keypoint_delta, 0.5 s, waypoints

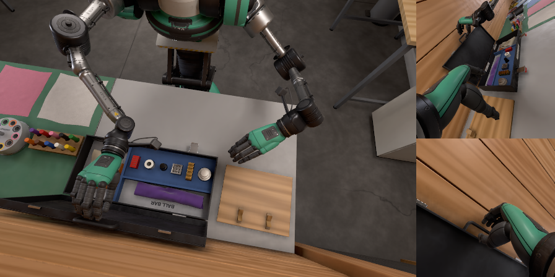R -252 546 14, -15 43 -89, -6 -90 -43, 25, tips 15 26 124, 21 66 125, 4 67 125, -12 67 121, -28 70 109. L 138 672 218, -26 96 -12, 88 29 37, 96, tips 15 12 123, 21 -106 124, 4 -106 125, -13 -107 121, -28 -105 102. Base. Camera 1687, 1 94 35, 100 -1 0

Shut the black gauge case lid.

R498502487499487494501508505t501510499i500495499m500497499r500500500l500500500 L500500500496499499504502502t500500500i500500500m500500500r500500500l500500500 B500500500
